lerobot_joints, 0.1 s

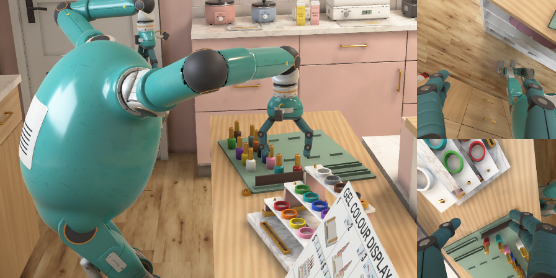R joints 80 118 -56 124 110 -80 -109, 359 -411 158, 1 1 -100, -76 65 0, 86, tips 0 -55 146, 12 48 146, -12 49 147. L joints 121 125 -75 143 -60 95 -44, 265 349 218, 0 0 -100, 0 -100 0, 126, tips 0 75 145, 12 -74 147, -12 -74 147. Torso joints 415. Base. Camera -430 -1718 750, 38 86 -34, 91 -42 -4
{"right_j1.pos": 79.9, "right_j2.pos": 117.6, "right_j3.pos": -56.0, "right_j4.pos": 124.1, "right_j5.pos": 109.9, "right_j6.pos": -80.4, "right_j7.pos": -108.9, "right_grip.pos": 68, "right_thumb_x.pos": 0.0, "right_thumb_y.pos": -55.2, "right_thumb_z.pos": 145.6, "right_index_x.pos": 11.5, "right_index_y.pos": 47.7, "right_index_z.pos": 146.4, "right_middle_x.pos": -11.5, "right_middle_y.pos": 48.5, "right_middle_z.pos": 146.7, "left_j1.pos": 121.0, "left_j2.pos": 124.7, "left_j3.pos": -74.6, "left_j4.pos": 142.6, "left_j5.pos": -60.3, "left_j6.pos": 95.5, "left_j7.pos": -43.9, "left_grip.pos": 100, "left_thumb_x.pos": 0.0, "left_thumb_y.pos": 75.1, "left_thumb_z.pos": 145.4, "left_index_x.pos": 11.5, "left_index_y.pos": -74.1, "left_index_z.pos": 146.5, "left_middle_x.pos": -11.5, "left_middle_y.pos": -74.1, "left_middle_z.pos": 146.5, "t1.pos": 414.5, "forward.pos": 0.0, "left.pos": 0.0, "turn_left.pos": 0.0}

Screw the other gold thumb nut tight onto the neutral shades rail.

{"right_j1.pos": 78.3, "right_j2.pos": 116.8, "right_j3.pos": -54.8, "right_j4.pos": 131.5, "right_j5.pos": 108.3, "right_j6.pos": -77.5, "right_j7.pos": -84.0, "right_grip.pos": 55, "right_thumb_x.pos": 0.0, "right_thumb_y.pos": -47.2, "right_thumb_z.pos": 145.5, "right_index_x.pos": 11.5, "right_index_y.pos": 35.7, "right_index_z.pos": 135.4, "right_middle_x.pos": -11.5, "right_middle_y.pos": 36.5, "right_middle_z.pos": 136.6, "left_j1.pos": 121.0, "left_j2.pos": 124.7, "left_j3.pos": -74.6, "left_j4.pos": 142.6, "left_j5.pos": -60.3, "left_j6.pos": 95.5, "left_j7.pos": -43.9, "left_grip.pos": 100, "left_thumb_x.pos": 0.0, "left_thumb_y.pos": 75.2, "left_thumb_z.pos": 145.4, "left_index_x.pos": 11.5, "left_index_y.pos": -74.1, "left_index_z.pos": 146.5, "left_middle_x.pos": -11.5, "left_middle_y.pos": -74.1, "left_middle_z.pos": 146.5, "t1.pos": 414.5, "forward.pos": 0.1, "left.pos": 0.2, "turn_left.pos": 0.0}
